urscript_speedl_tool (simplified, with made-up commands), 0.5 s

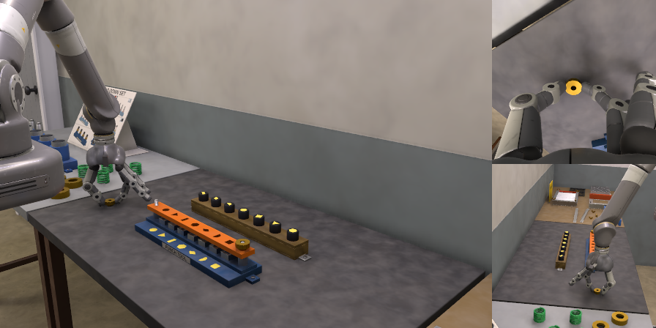R -420 509 1342, 0 100 0, 97 0 25, 24, tips 0 -26 175, 30 114 166, 0 22 177, -30 112 167. Camera 1382, 0 29 96, 100 0 0

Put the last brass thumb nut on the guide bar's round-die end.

speedl(in_tool([-0.005, 0.005, -0.013, 0.00, 0.00, -0.06]), a=5)
rq_move(239)
set_thumb([0.000, 0.000, 0.000])
set_index([0.000, -0.014, 0.009])
set_middle([0.000, 0.000, 0.002])
set_ring([0.000, -0.017, 0.009])
